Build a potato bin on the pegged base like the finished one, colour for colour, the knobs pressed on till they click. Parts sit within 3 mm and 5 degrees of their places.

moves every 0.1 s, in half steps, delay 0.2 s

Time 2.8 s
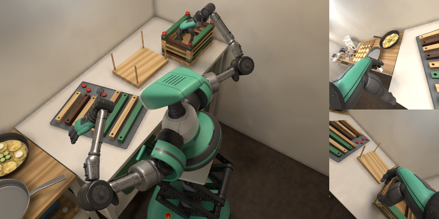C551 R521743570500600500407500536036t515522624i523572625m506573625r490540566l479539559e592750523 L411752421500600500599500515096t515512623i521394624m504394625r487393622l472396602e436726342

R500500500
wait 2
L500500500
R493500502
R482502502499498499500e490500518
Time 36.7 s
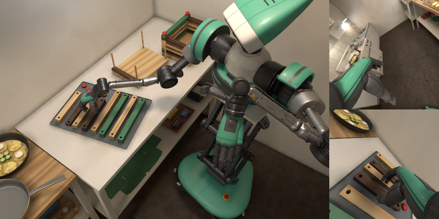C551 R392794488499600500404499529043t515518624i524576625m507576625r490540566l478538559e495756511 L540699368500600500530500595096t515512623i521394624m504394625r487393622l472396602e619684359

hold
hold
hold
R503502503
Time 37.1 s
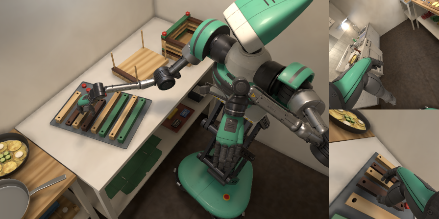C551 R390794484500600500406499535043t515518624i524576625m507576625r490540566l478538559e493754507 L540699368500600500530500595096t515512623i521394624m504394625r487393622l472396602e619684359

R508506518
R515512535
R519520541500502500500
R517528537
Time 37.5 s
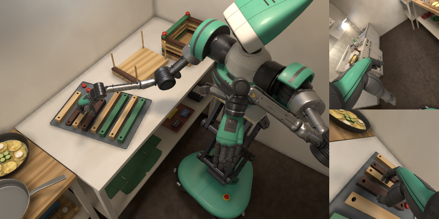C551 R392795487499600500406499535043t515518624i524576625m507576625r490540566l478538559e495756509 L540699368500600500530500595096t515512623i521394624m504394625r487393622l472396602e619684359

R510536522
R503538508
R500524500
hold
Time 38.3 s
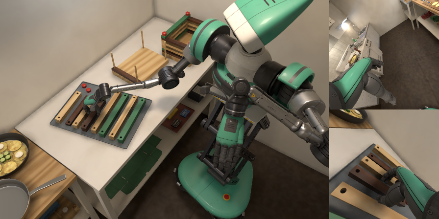C551 R395803493499600500407499536043t515518624i524576625m507575625r490540566l478538559e498758512 L540699368500600500530500595096t515512623i521394624m504394625r487393622l472396602e619684359

R500506500t500505500i500495500m500495500
R500512500
Rt500505500i500495500m500495500
R501510501499500499500t500504500i500494500m500495500
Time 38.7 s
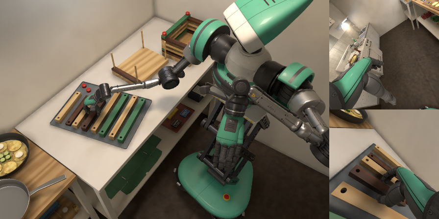C551 R394803493499600500407499536041t515518624i524575626m506574625r490540566l478538559e498758512 L540699368500600500530500595096t515512623i521394624m504394625r487393622l472396602e619684359

Rt500504500i500495500m500495500
Rt500504500
Rt500505499i499497499m500499500l501501500
Rt501518495i499492498m500494498r500501498l501501498
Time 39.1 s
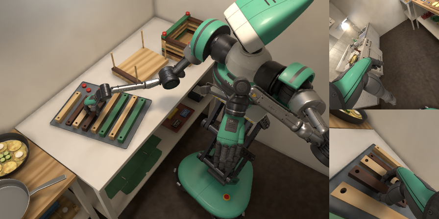C551 R394804493498600500407498536028t515524625i524567626m506567625r490540566l478538559e498759512 L540699368500600500530500595096t515512623i521394624m504394625r487393622l472396602e619684359

Rt502528490i498487495m499489495r500500497
Rt502526491i498487496l501500497
R500508500t502525492i498486496m499488496r500500497l501500497
Rm500489496r500500497
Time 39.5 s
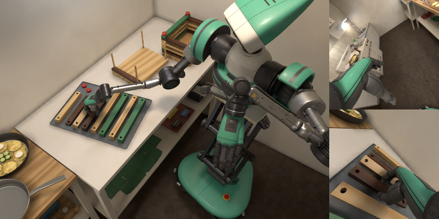C551 R394804493498600500407498536024t515527624i524566625m506566624r490540564l479539557e498759512 L540699368500600500530500595096t515512623i521394624m504394625r487393622l472396602e619684359

Rt502524493i499487497m500490497l500500498
Rt502522493i499489497m500491497r500500497l500500498
R501494501t501518495i499491498m499493498l500500498
R502476504t501515496i499493498m499494498r500501497l500501498
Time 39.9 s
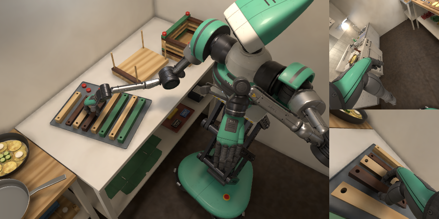C551 R394804493498600500407498536024t515526624i524566625m506565624r490540561l479539555e498759512 L540699368500600500530500595096t515512623i521394624m504394625r487393622l472396602e619684359

R509450517499494499500t501511497i499494498m500495498l500501498
R523426534500488500500t501509498i500495499m500496499r500501498
R537416555500484500500r500501498l500501499
R545416567499480499500t501513497i499493498m500494498
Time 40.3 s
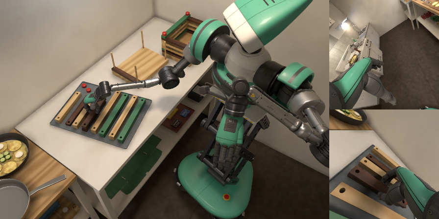C551 R395799494499600500406499535025t515526624i524566625m506566625r490541558l479540552e499759514 L539699368500600500530500595096t515512623i521394624m504394625r487393622l472396602e619684359

R548418575500476497500t501514497r500501499l500501499
R548416575501476499500i499492498m500493498r499502499
R548418575500476500500t501515497
R549420577500476500500
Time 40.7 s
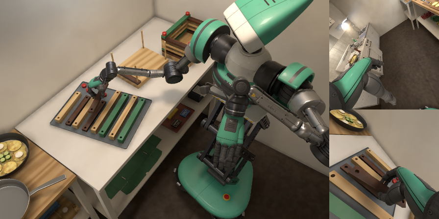C551 R405779510499600500402499519025t515526624i524566625m507566625r490542556l478541551e506761530 L540699368500600500530500595096t515512623i521394624m504394625r487393622l472396602e619684359

R555436585501474499500t501514497i499493498m499494498
R561458593500472497500t501511497i499494498m499495498
R563478600499470499500t501509498i499495499m499496498
R565490601499468499500t501508498
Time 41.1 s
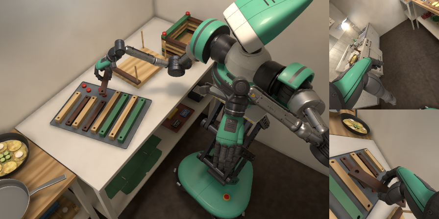C551 R417764527499600501400499500025t515526625i524566626m506566625r489543556l478542551e512761540 L540699368500600500530500595096t515512623i521394624m504394625r487393622l472396602e619684359

R565496601500468500500t501509498r500500501l500500501
R565496601500468500500t501511498m500495499
R565496601500468500500t501512497i499494498
R566498603501470499500r500500499l501500500
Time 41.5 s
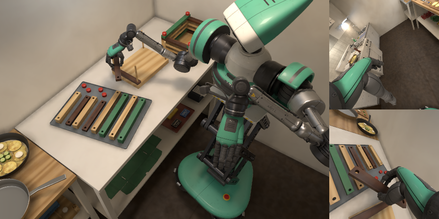C551 R430762549498600500403498477026t515525624i524566626m506566625r490543556l478542551e522761548 L540699368500600500530500595096t515512623i521394624m504394625r487393622l472396602e619684359

R566500603501470499500t501511497m500495498
R565500601500468500500e534472549
R565502601500468500500t501512498e550454570
R565502601501470499500t501515497i499493499m500494498e556440575
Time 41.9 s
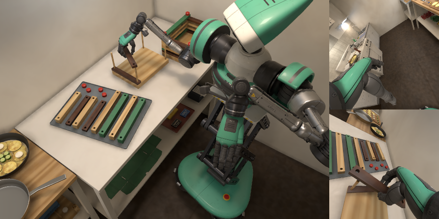C551 R445761571499600500410499456026t515525624i523566625m506566625r490543556l478542551e529757557 L540699368500600500530500595096t515512623i521394624m504394625r487393622l472396602e619684359

R566502600501470499500t501517496i499492498m500493497e552434568
R566500600500470500500t501515496e537436558
R562502596500472500500t501512497i500493498m500494498e516446542
R554502586501474499500t501510498i500495499m499495499e499454531
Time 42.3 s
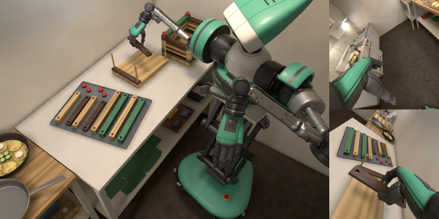C551 R459762593499600500423500436025t515526625i523566626m507566625r490543556l478542551e540744571 L540699369500600500530500595096t515512623i521394624m504394625r487393622l472396602e619684359

R543504566501478499500m499496499e494462524
R529504545501484499500t500509498i499496499
R515502525t500508498m500496498
R506500508t500507499i499496499m500497499r500500501
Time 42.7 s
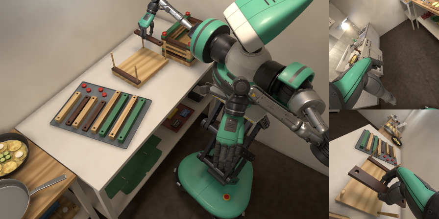C551 R469762609499600500434500425026t515525625i524566626m506566625r490543556l478542551e540737576 L540699368500600500530500595096t515512623i521394624m504394625r487393622l472396602e619684359

R503500500500500500500l500499501
Rt501509498m500496499
Rt501510498l501498503
Rl502499503
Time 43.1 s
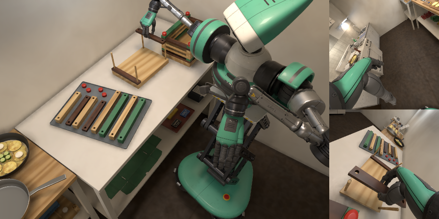C551 R471762612499600500437500422026t515525625i524566626m506566625r490543557l478542551e539735577 L540699368500600500530500595096t515512623i521394624m504394625r487393622l472396602e619684359

Rt501509498m500496498l502499503
Ri500495499l502498503
hold
Rl502498503
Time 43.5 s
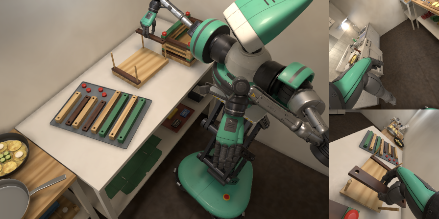C551 R471763612499600500437500422026t515525625i524566626m506566625r490543557l479540554e539735577 L540699368500600500530500595096t515512623i521394624m504394625r487393622l472396602e619684359

Rl502498503
hold
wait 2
R506498508
R512498516
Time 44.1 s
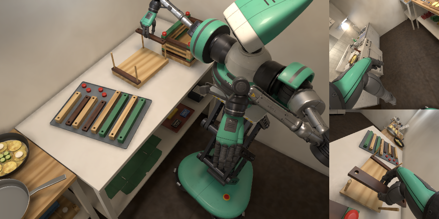C551 R471763612499600500437500422026t515525625i524566626m506566625r490543557l481536558e539735577 L540699368500600500530500595096t515512623i521394624m504394625r487393622l472396602e619684359

R515500522500502500500
R517502520
R512504514
R506504505
